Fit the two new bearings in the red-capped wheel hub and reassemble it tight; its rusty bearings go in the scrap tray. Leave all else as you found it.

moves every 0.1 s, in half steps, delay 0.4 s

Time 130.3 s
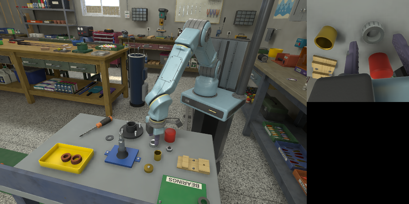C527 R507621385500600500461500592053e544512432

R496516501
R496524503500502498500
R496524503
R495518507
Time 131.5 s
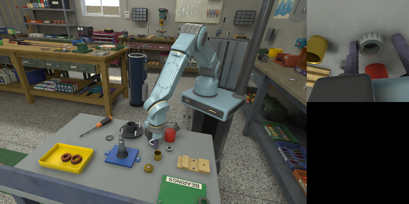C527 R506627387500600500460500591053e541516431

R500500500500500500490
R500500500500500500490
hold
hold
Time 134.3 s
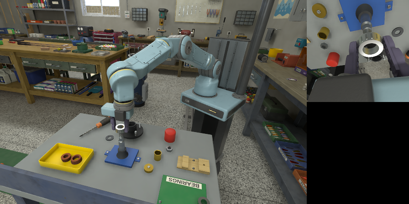C527 R477594372500600500403500525038e528527435

R500556500
R500552500
R500538500
R500528500
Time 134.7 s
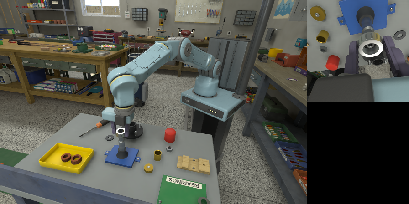C527 R478600371500600500403500525038e528529434

R500516500
R500508500500500500514
hold
hold
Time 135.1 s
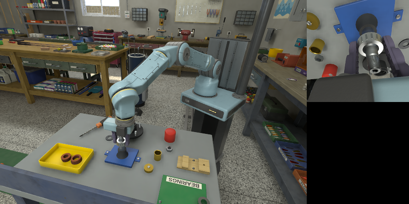C527 R478610371500600500403500525038e526534433

hold
hold
hold
R508492497
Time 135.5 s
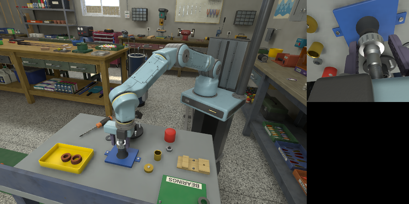C527 R478613371500600500403500525052e526535432

R513480496
R510458498
R502442502
R500432500
R506436499
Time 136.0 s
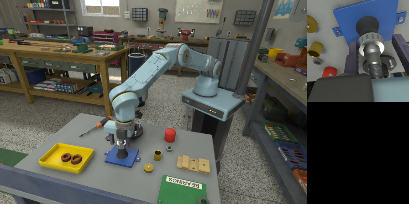C527 R478612371500600500403500525052e526535432

R526448500
R551468500502500500490
R581494497
R601522497500498498500
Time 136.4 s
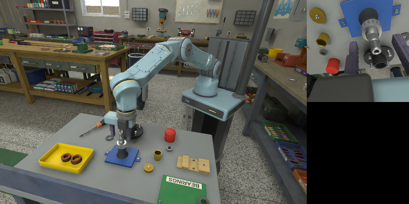C527 R479601371500600500403500525052e529528434

R603544499
R593562499
R570578496
R550580498
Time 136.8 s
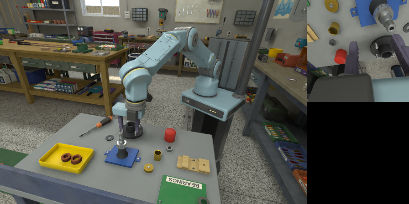C527 R490593371500600501403500525046e535517435

R526564500
R510542500
R502520500
hold
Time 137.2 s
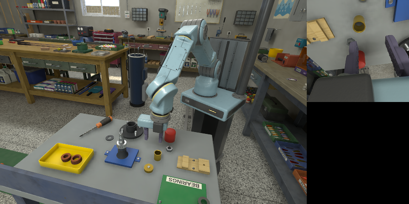C527 R510606370500600500403500525042e542512433

hold
hold
R498510500
R498522502
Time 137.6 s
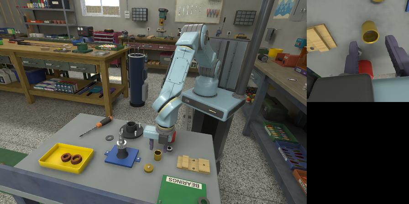C527 R514617370501600500403500525042e543516430

R498528502498500502500
R498526500
R494518501500498500500
R488510502
hold
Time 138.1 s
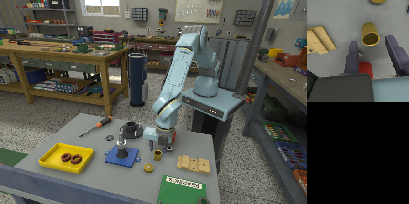C527 R514619370501600500403500525042e542518429

hold
R500500500500502500460
R500500500500502500460
R500500500500500500460
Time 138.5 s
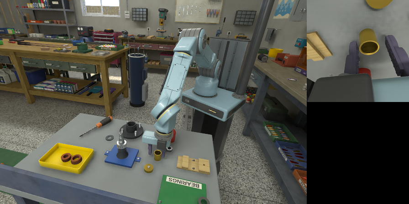C527 R512623371500600500403500524042e541520429

hold
hold
hold
hold
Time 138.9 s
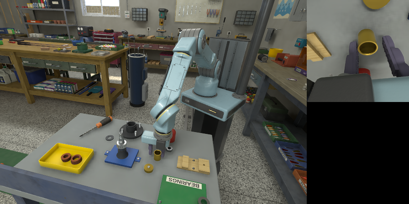C527 R512623371500600500403500525032e541520429

hold
R500480500
R498456500500498500500
R486426502500496500500
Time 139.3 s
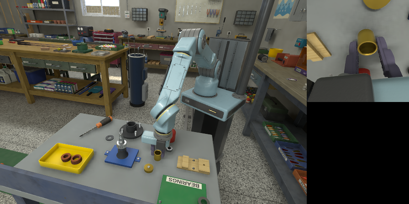C527 R512623371500600500403500524028e541520429

R470406503500494500500
R450402504500494500500
R434408503500494500500
R417422504500494500500
